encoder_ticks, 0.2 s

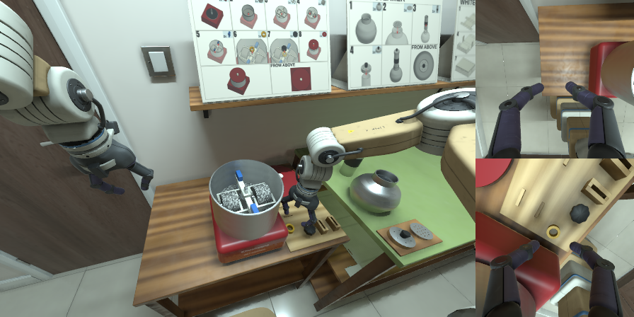R joints 108 39 -125 110 -63 3 -54, 369 -299 99, 0 0 -100, -85 -52 0, 50, tips 0 -33 146, 0 33 147. L joints 143 14 -121 106 -62 28 -90, 420 162 326, 24 2 -97, 3 -100 -2, 35, tips 0 26 146, 0 -26 147. Torso joints 435. Base. Head -14 38. Camera 112 -22 616, 76 -19 -62, -24 -97 0
3273,2495,630,3298,1331,2080,1437,50,0,-33,146,0,33,147,3673,2208,672,3252,1345,2371,1024,35,0,26,146,0,-26,147,435,0,0,2048,1888,2480

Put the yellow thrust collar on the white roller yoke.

3211,2483,620,3261,1369,2040,1427,50,0,-34,146,0,34,146,3673,2208,672,3252,1345,2371,1025,36,0,26,146,0,-26,147,435,0,0,2048,1889,2480
